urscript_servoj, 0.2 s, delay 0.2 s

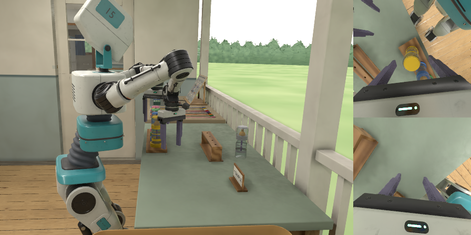R joints 128 41 -127 129 -73 65 150, 339 -172 88, 0 0 -100, -96 -27 0, 78. L joints 103 20 -86 113 105 -93 -36, 340 30 160, 0 0 -100, -77 64 0, 114. Torso joints 327. Base. Camera -151 -1328 493, 40 89 -21, 92 -40 2
servoj([2.2313, 0.7178, -2.2237, 2.2546, -1.2825, 1.1413, 2.6100]) # right
rq_move(100) # right
servoj([1.8027, 0.3534, -1.4937, 1.9745, 1.8312, -1.6281, -0.6292]) # left
rq_move(28) # left
set_torso([0.327])
set_base([0.000, 0.000, 0.0000])

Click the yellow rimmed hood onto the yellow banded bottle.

servoj([2.2318, 0.7177, -2.2230, 2.2536, -1.2810, 1.1422, 2.6090]) # right
rq_move(0) # right
servoj([1.9424, 0.4119, -1.3627, 1.9891, 2.0329, -1.7421, -0.6119]) # left
rq_move(0) # left
set_base([0.000, 0.000, 0.0001])
